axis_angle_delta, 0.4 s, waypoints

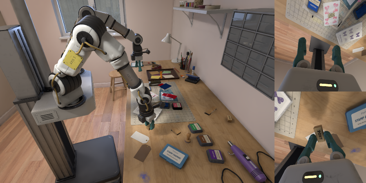R 401 -298 92, 17 8 -98, 37 -93 -1, 19. L 479 125 232, 0 0 -100, 0 -100 0, 72. Camera 203 -833 627, 22 83 -51, 96 -29 -5

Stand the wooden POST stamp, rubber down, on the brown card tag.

right position: -6.0 -7.0 -1.9; rotation: -0.01 0.00 1.00 17.8; gripper: 0.9
left position: 0.0 0.0 0.0; rotation: -0.08 -1.00 0.05 0.1
